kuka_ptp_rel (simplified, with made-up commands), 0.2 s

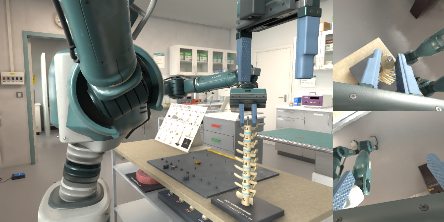R joints 29 121 2 118 -49 104 -154, 257 -384 1255, 0 0 -100, 0 -100 0, 110. L joints 89 12 -80 70 -53 81 -67, 450 -89 1130, -40 -58 -71, -82 57 0, 22. Torso joints 456. Base. Camera -1 -672 1233, 31 95 -10, 95 -31 -1

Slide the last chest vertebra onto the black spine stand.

L: GRIP(19.5)
